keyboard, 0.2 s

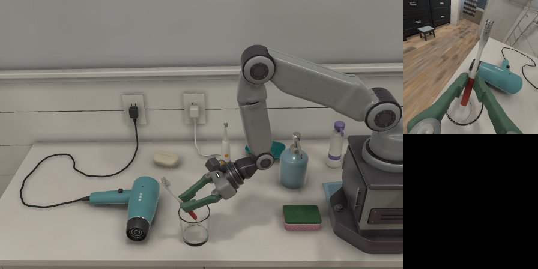R -65 733 787, -86 46 -19, -23 -2 97, 12. Camera 859, -2 56 83, 100 4 0

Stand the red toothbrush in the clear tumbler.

> d4 f19 w1 x4
